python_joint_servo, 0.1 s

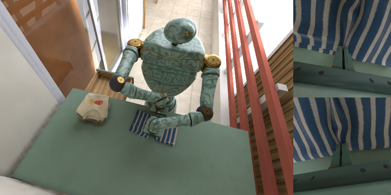R joints 102 5 -119 114 95 -76 137, 351 5 820, 10 1 -99, -3 -100 -1, 2. L joints 81 8 -89 76 -135 104 34, 486 -2 819, -10 0 -99, 3 100 -1, 2. Torso joints 285. Base. Camera 886 12 1811, -57 -11 -82, -25 97 5
right.servo_j([1.783, 0.087, -2.076, 1.995, 1.657, -1.334, 2.393])
right.gripper.move(0.002)
left.servo_j([1.416, 0.136, -1.552, 1.323, -2.350, 1.815, 0.596])
left.gripper.move(0.002)
torso.move(0.285)
base.move(0.000, 0.000, 0.000)

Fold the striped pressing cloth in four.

right.servo_j([1.827, 0.095, -2.053, 2.016, 1.710, -1.345, 2.386])
left.servo_j([1.449, 0.144, -1.545, 1.350, -2.333, 1.845, 0.596])
left.gripper.move(0.000)
